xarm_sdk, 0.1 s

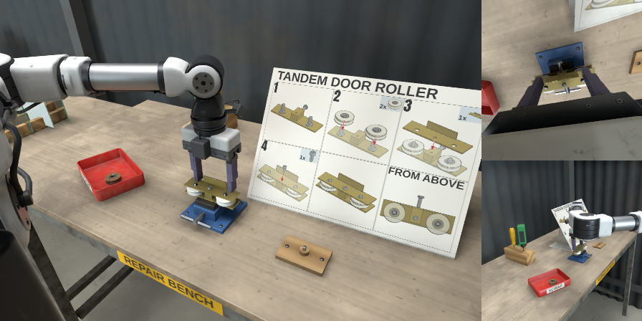R 616 -158 928, -1 0 -100, -40 -92 0, 75. Base. Camera 43 -295 1338, 84 12 -53, 11 -99 -4
arm.set_servo_cartesian([616.1, -157.8, 928.3, 179.8, 0.5, -23.6])
arm.set_gripper_position(581)
base.move(0.0, 0.0, 0.0)

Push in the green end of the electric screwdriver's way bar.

arm.set_servo_cartesian([616.1, -157.8, 930.3, 179.8, 0.5, -23.6])
base.move(-0.2, 0.0, 0.0)
